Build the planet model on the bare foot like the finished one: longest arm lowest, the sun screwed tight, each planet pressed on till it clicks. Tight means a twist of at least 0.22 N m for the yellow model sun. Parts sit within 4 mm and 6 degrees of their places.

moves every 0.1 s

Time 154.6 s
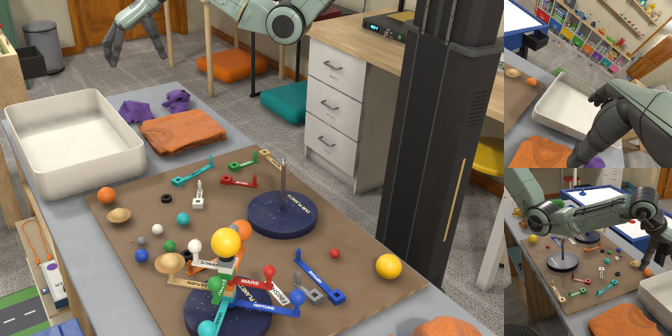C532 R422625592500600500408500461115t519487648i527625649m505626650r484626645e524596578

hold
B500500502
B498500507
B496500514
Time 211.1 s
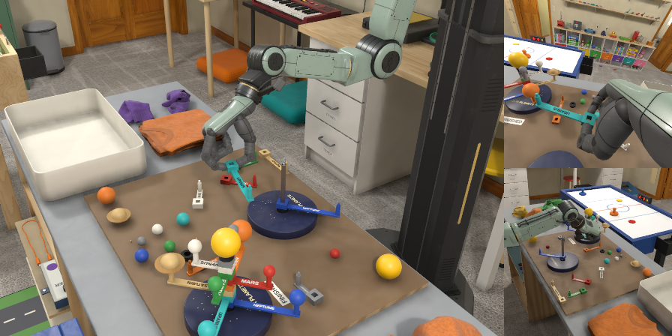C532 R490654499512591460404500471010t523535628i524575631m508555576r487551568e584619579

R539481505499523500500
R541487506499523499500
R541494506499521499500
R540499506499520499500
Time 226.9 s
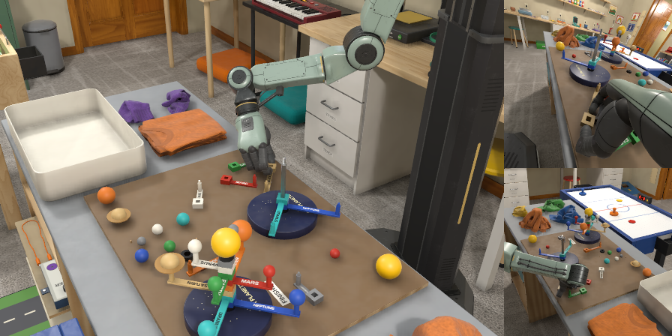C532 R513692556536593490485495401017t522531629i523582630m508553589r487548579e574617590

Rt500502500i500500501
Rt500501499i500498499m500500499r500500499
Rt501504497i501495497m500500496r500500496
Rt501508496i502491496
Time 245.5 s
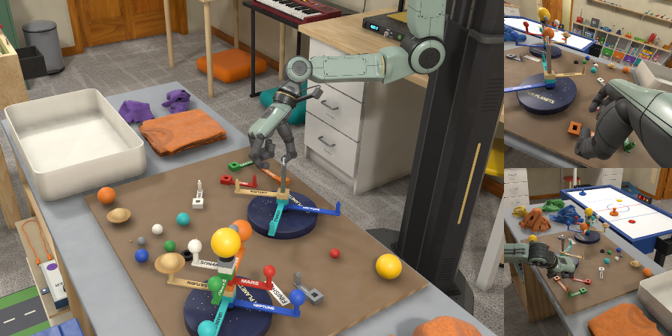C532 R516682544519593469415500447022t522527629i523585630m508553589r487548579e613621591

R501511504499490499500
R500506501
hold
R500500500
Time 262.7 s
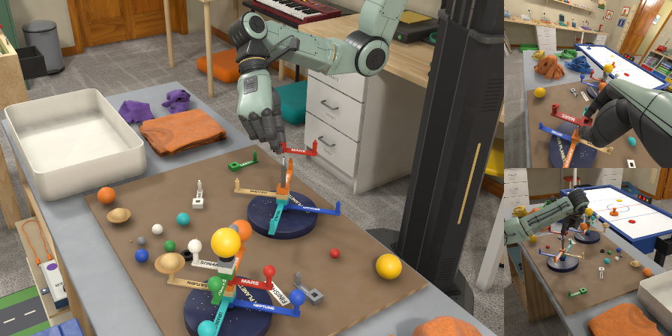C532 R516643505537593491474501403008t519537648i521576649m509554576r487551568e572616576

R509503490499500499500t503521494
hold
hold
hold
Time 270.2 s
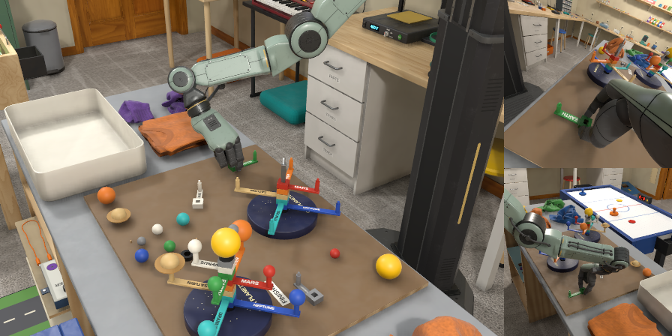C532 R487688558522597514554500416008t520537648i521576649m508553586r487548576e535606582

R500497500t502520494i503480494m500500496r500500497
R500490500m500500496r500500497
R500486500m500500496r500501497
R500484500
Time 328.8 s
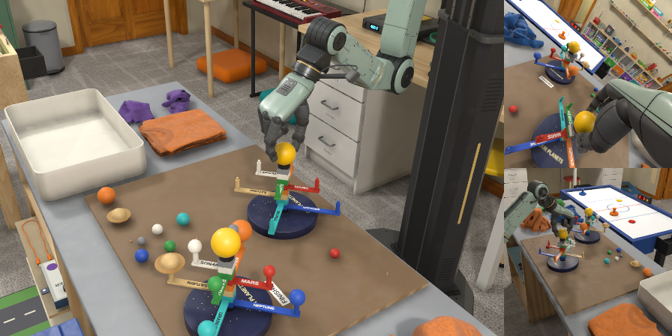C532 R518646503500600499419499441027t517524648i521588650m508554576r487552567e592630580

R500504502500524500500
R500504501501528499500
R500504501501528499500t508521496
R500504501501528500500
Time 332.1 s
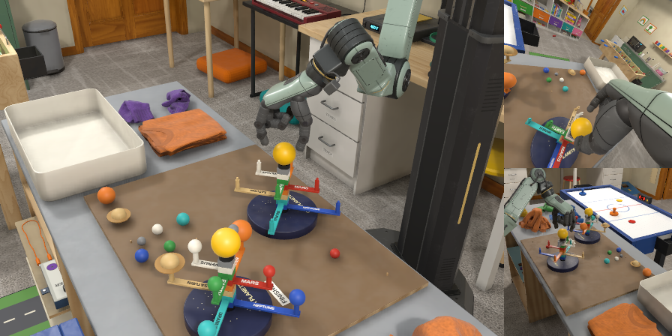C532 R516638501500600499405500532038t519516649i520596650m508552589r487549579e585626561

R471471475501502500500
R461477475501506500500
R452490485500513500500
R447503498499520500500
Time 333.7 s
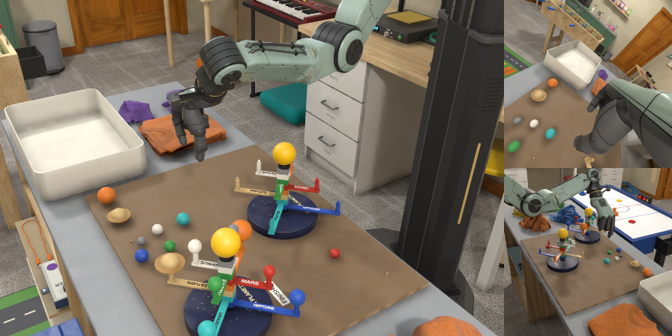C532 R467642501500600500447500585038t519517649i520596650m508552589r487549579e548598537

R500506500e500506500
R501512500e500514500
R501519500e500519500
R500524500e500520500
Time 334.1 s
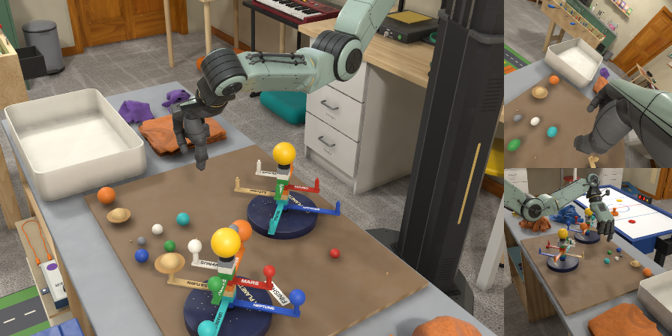C532 R467649501500600500447500584038t519517649i520596650m508552589r487549579e548604537

R499525500e500520500
R500521500e500520500
R500519501e500520500
R500519501e500520500
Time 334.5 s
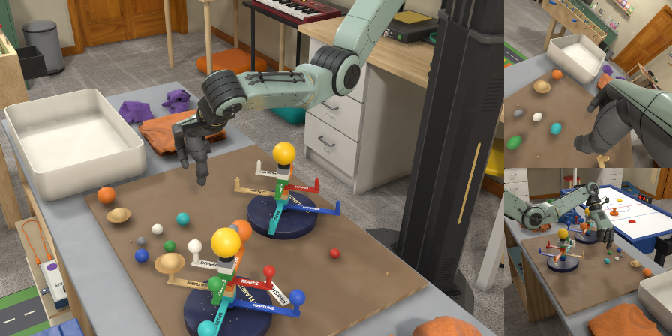C532 R467659501500600500447500584038t519517649i520596650m508552589r487549579e548613537

R500519500e500520500
R500519500e500520500
R500518500e500519500
R500519500e500519500
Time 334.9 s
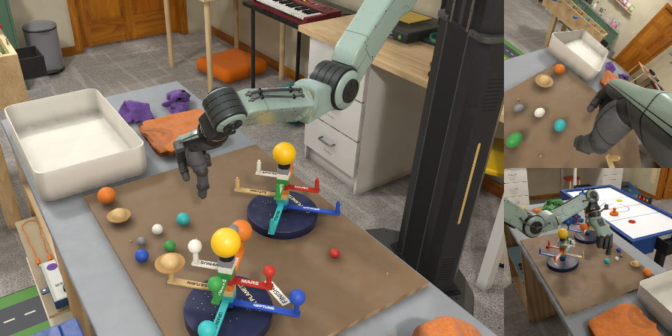C532 R467667501500600500446500584038t519517649i520596650m508552589r487549579e548621537

R500519500e500519500
R500518500e500519500
R500517500e500519500
R500514500e499519499
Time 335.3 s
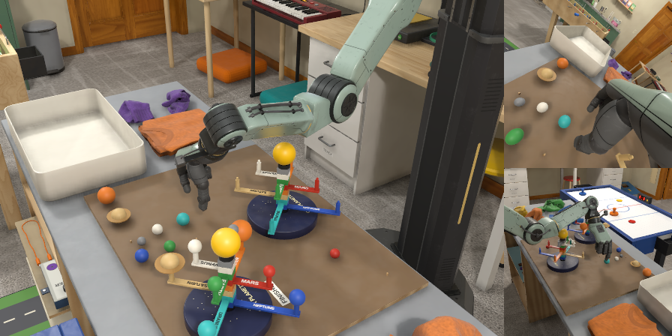C532 R467676501500600500446500584038t519517649i520596650m508552589r487549579e548630537

R500508500e499513499
hold
hold
hold
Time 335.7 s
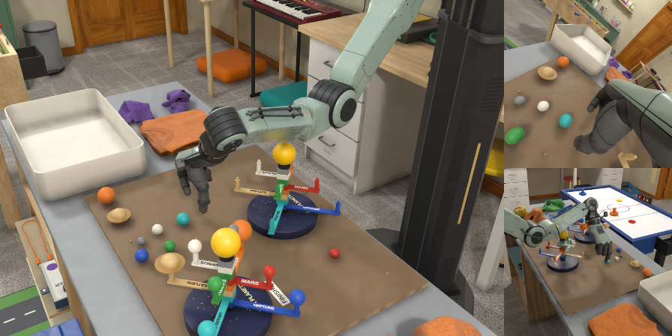C532 R467677501500600500446500584038t519517649i520596650m508552589r487549579e548633537

hold
R495506497t500501500i500499500
R490511493t500504500i500495500
R486515491
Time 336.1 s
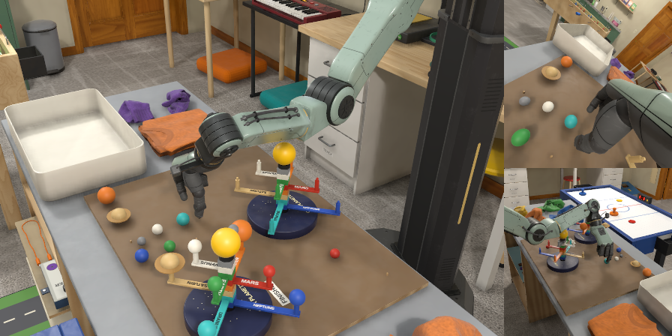C532 R464680499500600500447500585035t519519649i520593650m508552589r487549579e546631536

R486517491t500505500i500495500
R490515493t500504500i500495500
R495511496t500504500
R498506499t500502499
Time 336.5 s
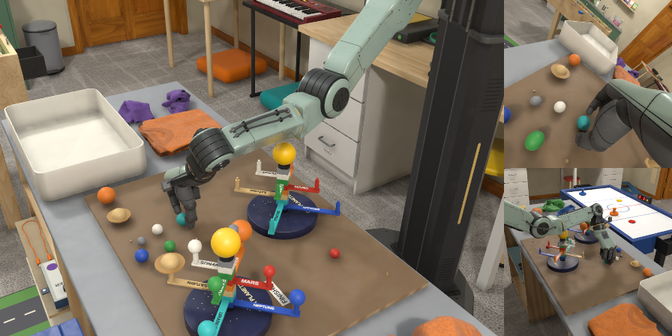C532 R460686497500600500447500584027t519524649i520588650m508552589r487549579e542624532

Rt501509498i501491498m500500498r500500498
Rt500501500i500498500m500501500r500499500
Rt500506499i500494499m500500499r500500499
Rt499498501i499502501m500500501r500500501
Rt500502500i500498500r500500501
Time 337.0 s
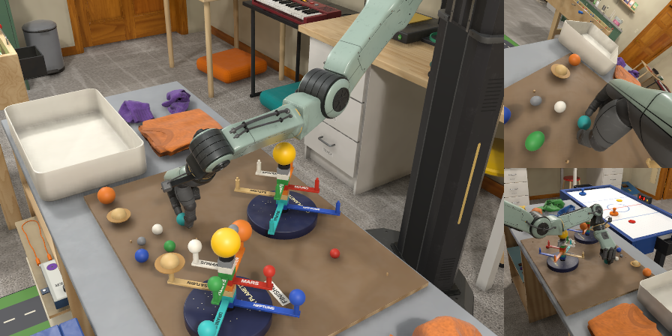C532 R460686497500600500446500584019t520529648i520582649m508552588r487549579e542625533

Rt500504501i500495501
Ri500496500
Rt500504500i501495500
Rt500505500i501495500
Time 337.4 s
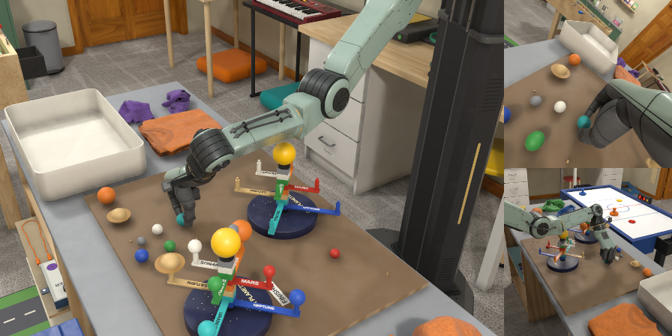C532 R460686497500600500446500584014t520532649i520579650m508552589r487548580e542625533

Rt500503499i500496499
Rt500507498i500493498m500500497r500500497
R500500500t501508498i501492498m500500496r500500496
R500494500t501509498i501492498
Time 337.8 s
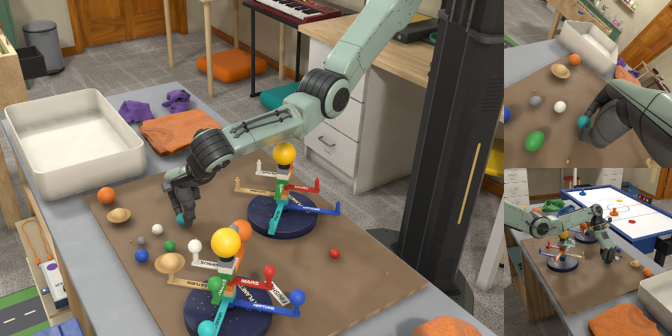C532 R460686497500600500446500584013t520533649i520578650m508552587r487548577e542625533

R500487500m500500496r500500497
R500484500m500500496r500500497
R500485500t501509498i501491498m500500496r500500497
R500491500m500500496r500501497
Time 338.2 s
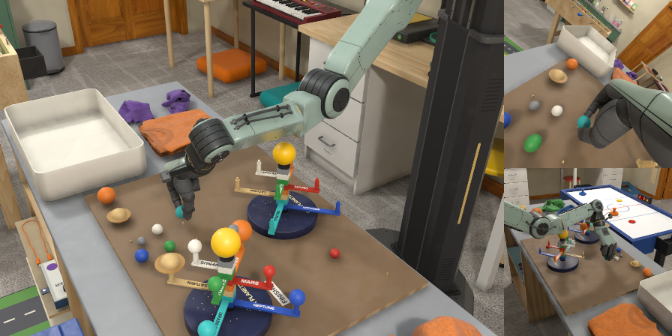C532 R460681497500600500446500584012t520534649i520578650m508552582r487548574e542625533

Rm500500496r500501497
Rm500500496r500501497
hold
R501499500500499500500m500501498r500501498
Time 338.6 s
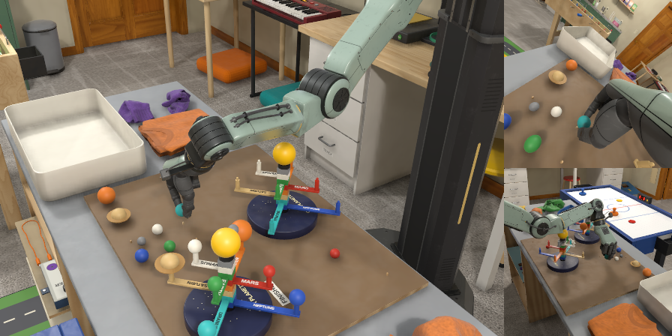C532 R460679497500600500446500584012t520534649i520578650m508553577r487550570e542625533

R508496496500495500500
R517492492500490500500
R525488489500485500500m500501500r500501499
R529486488500482500500
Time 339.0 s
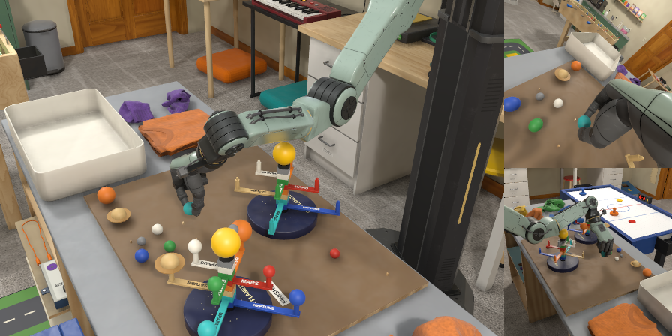C532 R467676493500600500435500576013t520534649i520578650m508554576r487551568e549632535

R532485487500481500500
R537484484500478500500
R542483482501475500500
R546484480501473499500
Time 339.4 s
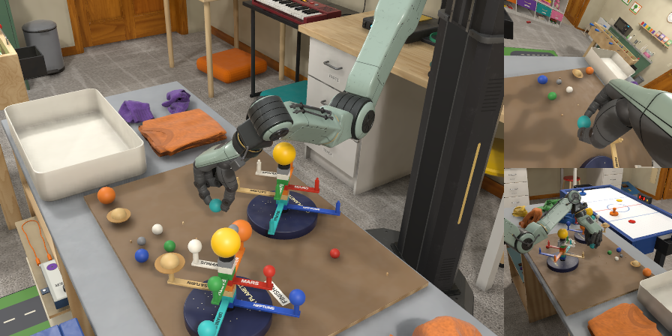C532 R483669487499600500413499549013t520534649i520578650m508554576r487551568e562643538

R548486479500472499500
R548490479500472499500
R545494480500474499500
R536497484500479500500
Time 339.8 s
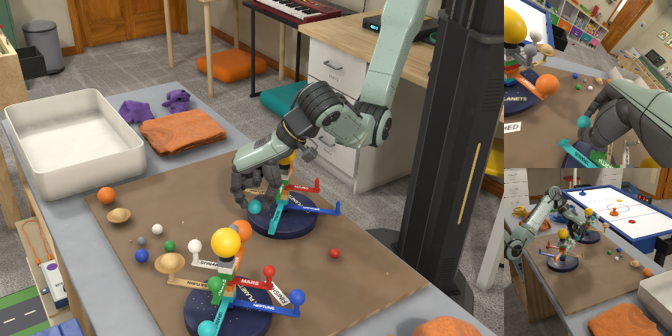C532 R504664478500600500400500509013t520534649i520578650m508554576r487551568e573650542

R525500489500486500500
R513501494500493499500
hold
hold
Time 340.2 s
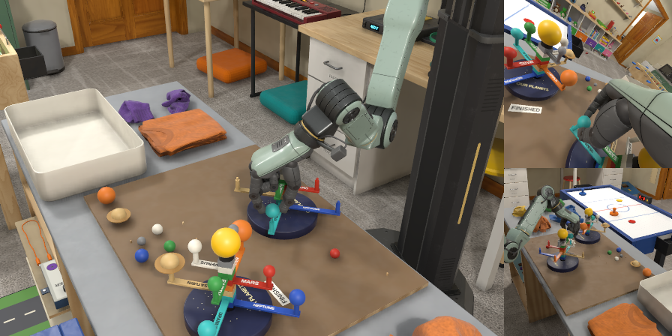C532 R511663475499600500400499496013t520534649i520578650m508554576r487551568e577652544

hold
R500503500
R500505500
R500505500
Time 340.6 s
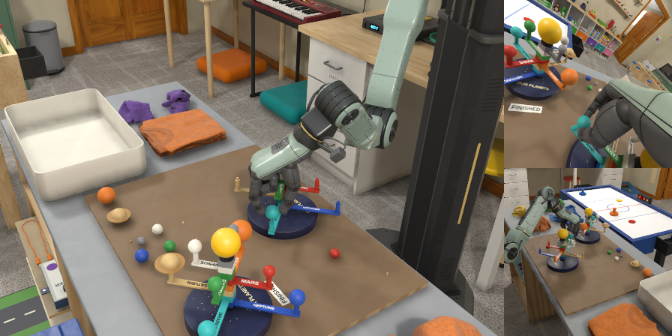C532 R511665475500600500400500496013t520534649i520578650m508554576r487551568e577652544

R500504500
R500504500
R500504500
hold
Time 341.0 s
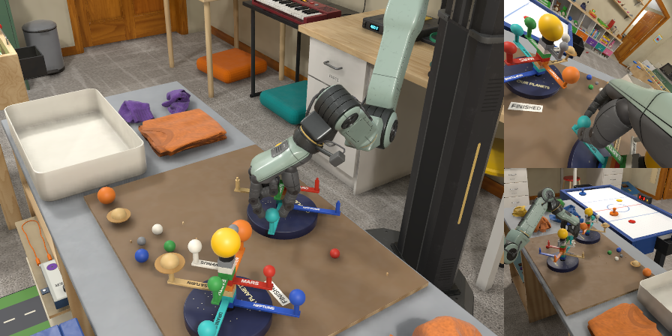C532 R511667475500600500400500496013t520534649i520578650m508554576r487551568e577653545

hold
hold
R500501500t502516496i502484495m500499501r500500501
R500503500t503526492i504475491
R500503500t503529490i505472489m500500501
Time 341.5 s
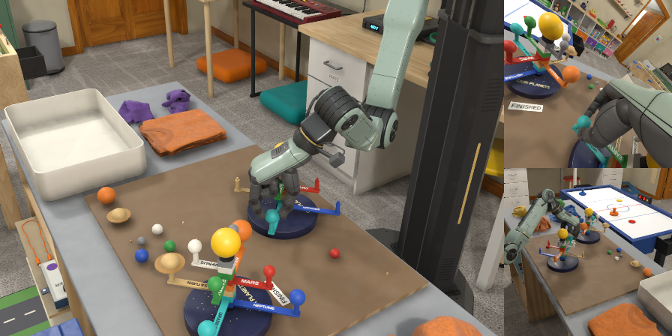C532 R511667475500600500400500496011t520534648i521577650m508553577r487551568e577653545

R500504500m500501500
R500507499r500500499
R500510499m500500499
R500512500i505472490
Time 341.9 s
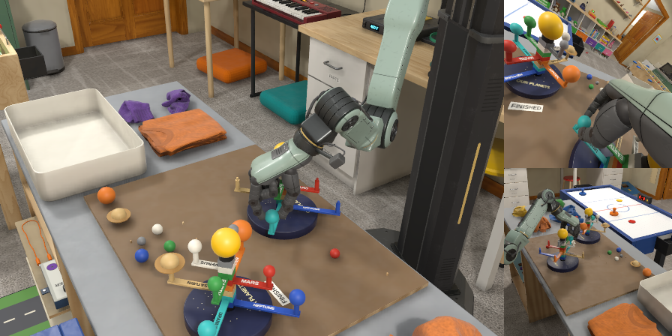C532 R511668475499600500400499496011t519535648i521577650m509554576r487551568e577653546

R500513500
hold
R500513499
hold
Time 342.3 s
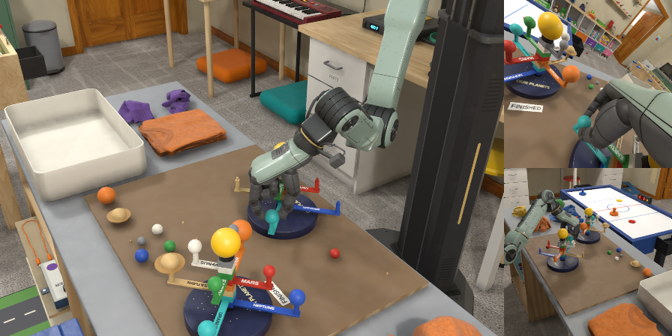C532 R511668475499600499400499496011t519535648i521577650m509554576r487551567e578653546

R500513499501499499500
hold
R500512499
R500507499
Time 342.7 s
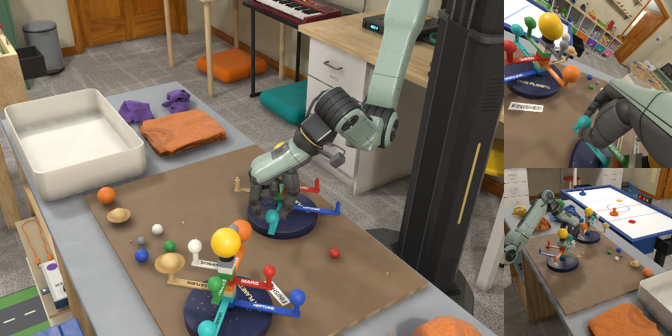C532 R511668475499600499400499496011t518535648i521577650m509554576r487551567e577653546

R500501499
R500498499
R501496499
R501496499
hold
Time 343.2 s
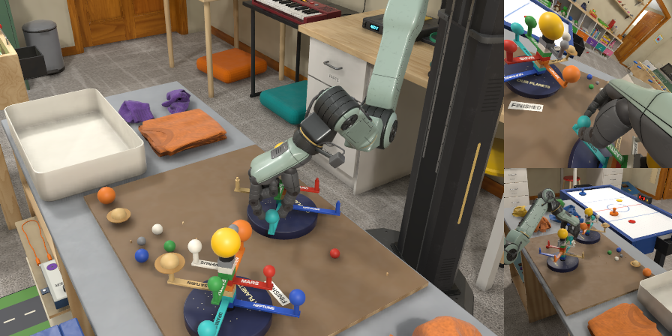C532 R511667475500600500400500496011t518535648i521577650m509554576r487551567e577653545

hold
Rt502514496i502486496
Rt500499500i500499500
Ri500501500
hold
Rt501500500
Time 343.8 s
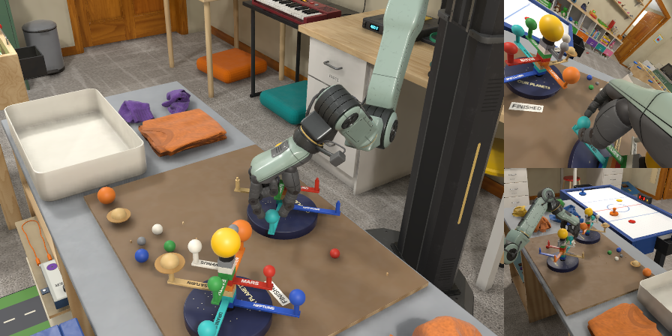C532 R511666475500600500400500496014t518533648i521579650m508554576r487551567e577653545

Rt500499500i500500499
R500500501t500495500i499504500m500500501r500500501
Rt501492500i499509499m500499506r500498506
Ri499507500m500498509r500499506
Rm500498509r500499507
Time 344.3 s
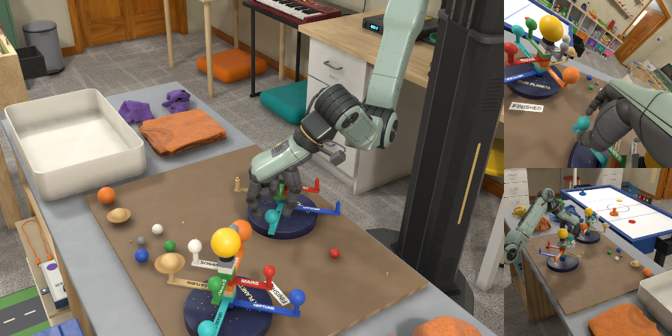C532 R511666475500600500400500495023t519527648i520585650m509553580r487550571e577653545

Rm499500507r500499506
Rr500499505
R500495500r500499503
R500485500m500501502
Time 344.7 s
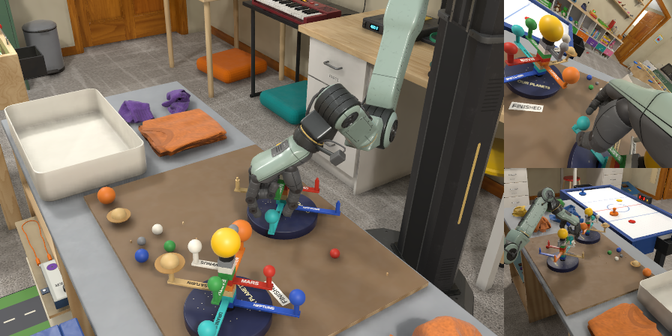C532 R511665475500600500400500496026t519525648i520588650m508552588r487549579e577653545

R489480504500501500500
R471482511500502500500m500500501
R456488517500502499500
R447496521500503500500
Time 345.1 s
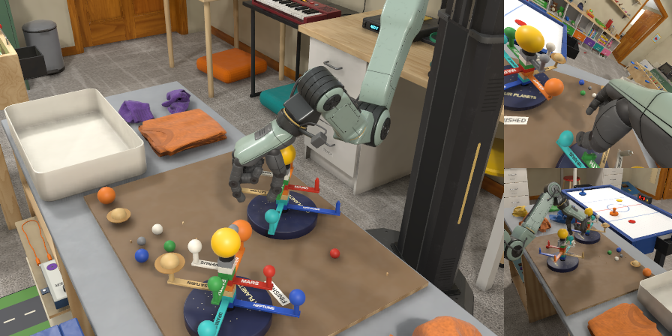C532 R503658478500600500400500497026t519525648i520588650m508552590r487548579e570649543

R444502522500503500500
R444506522500503500500
R443509522500503501500
R444512521500503501500
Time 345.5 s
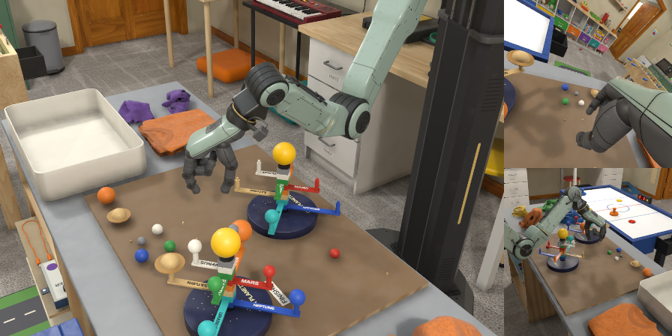C532 R474660488501600500400501502026t519525648i520588650m508552590r487548579e557645545

R445514521500504501500
R445515521499504502500
R445515521499503502500
R445516521500503501500
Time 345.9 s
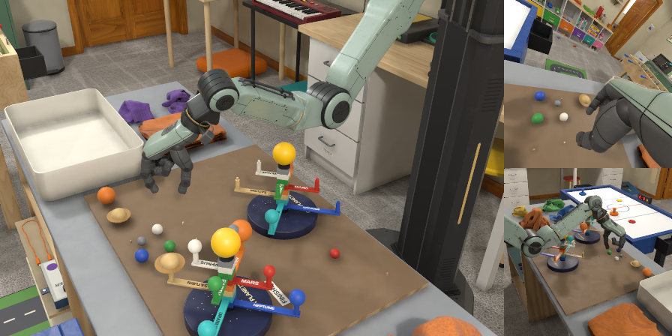C532 R450667498501600500400501508026t519525648i520588650m508552590r487548579e545638548

R447515520500503501500
R452514519499503502500
R458512516499503502500
R468509512
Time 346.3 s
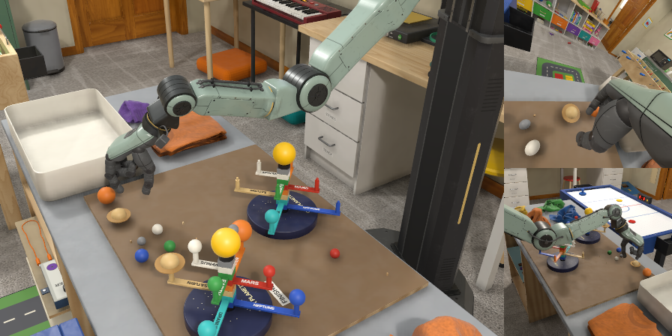C532 R428673506501600500401501512026t519525648i520588650m508552590r487548579e532627549

R479505508
R491503503500501501500
hold
hold
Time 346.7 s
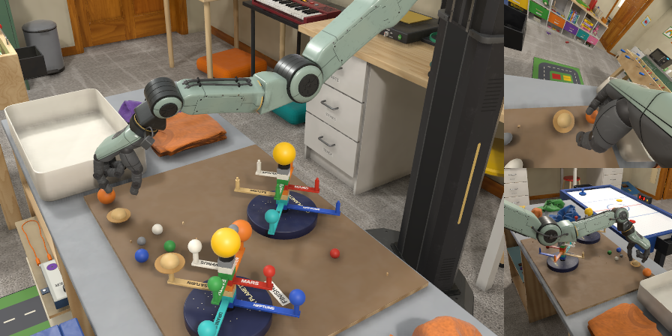C532 R422675508501600500401501513026t519525648i520588650m508552590r487548579e528622550

R500500500
R499501498
R499506492
R498511486
